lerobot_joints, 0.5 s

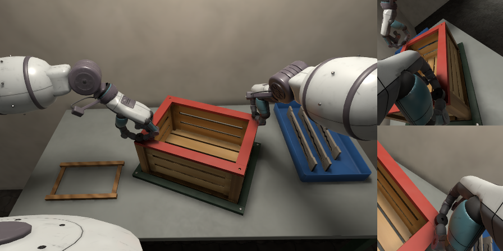R joints 169 36 -141 99 104 -33 31, 838 -160 186, -1 1 -100, 92 39 -1, 10, tips 23 36 133, 27 77 135, 9 56 79. L joints -22 116 64 120 119 -52 -25, 619 176 185, 0 -1 -100, -30 95 -1, 11, tips 25 -35 133, 27 -77 135, 9 -56 78. Torso joints 285. Base. Camera 191 -175 764, 65 27 -71, 36 -93 -3
{"right_j1.pos": 169.2, "right_j2.pos": 35.5, "right_j3.pos": -140.9, "right_j4.pos": 99.1, "right_j5.pos": 104.2, "right_j6.pos": -32.8, "right_j7.pos": 31.1, "right_grip.pos": 9, "right_thumb_x.pos": 23.5, "right_thumb_y.pos": 35.9, "right_thumb_z.pos": 132.8, "right_index_x.pos": 27.2, "right_index_y.pos": 77.3, "right_index_z.pos": 134.9, "right_middle_x.pos": 8.9, "right_middle_y.pos": 55.7, "right_middle_z.pos": 78.6, "left_j1.pos": -22.0, "left_j2.pos": 116.3, "left_j3.pos": 64.4, "left_j4.pos": 120.3, "left_j5.pos": 118.6, "left_j6.pos": -51.5, "left_j7.pos": -25.3, "left_grip.pos": 9, "left_thumb_x.pos": 24.5, "left_thumb_y.pos": -35.3, "left_thumb_z.pos": 133.3, "left_index_x.pos": 26.5, "left_index_y.pos": -76.8, "left_index_z.pos": 135.1, "left_middle_x.pos": 8.7, "left_middle_y.pos": -56.0, "left_middle_z.pos": 78.3, "t1.pos": 284.6, "forward.pos": 0.0, "left.pos": 0.0, "turn_left.pos": 0.0}

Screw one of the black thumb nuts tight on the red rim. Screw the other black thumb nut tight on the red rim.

{"right_j1.pos": 165.5, "right_j2.pos": 33.9, "right_j3.pos": -132.7, "right_j4.pos": 102.4, "right_j5.pos": 80.2, "right_j6.pos": -56.9, "right_j7.pos": 82.2, "right_grip.pos": 0, "right_thumb_x.pos": 25.1, "right_thumb_y.pos": 44.3, "right_thumb_z.pos": 129.5, "right_index_x.pos": 28.4, "right_index_y.pos": 68.0, "right_index_z.pos": 131.4, "right_middle_x.pos": 8.9, "right_middle_y.pos": 55.7, "right_middle_z.pos": 78.5, "left_j1.pos": -30.4, "left_j2.pos": 123.1, "left_j3.pos": 71.9, "left_j4.pos": 109.6, "left_j5.pos": 135.7, "left_j6.pos": -69.4, "left_j7.pos": -64.7, "left_grip.pos": 0, "left_thumb_x.pos": 24.8, "left_thumb_y.pos": -44.4, "left_thumb_z.pos": 129.8, "left_index_x.pos": 28.3, "left_index_y.pos": -66.6, "left_index_z.pos": 130.5, "left_middle_x.pos": 8.7, "left_middle_y.pos": -56.1, "left_middle_z.pos": 78.2, "t1.pos": 283.8, "forward.pos": 0.0, "left.pos": -0.1, "turn_left.pos": 0.0}
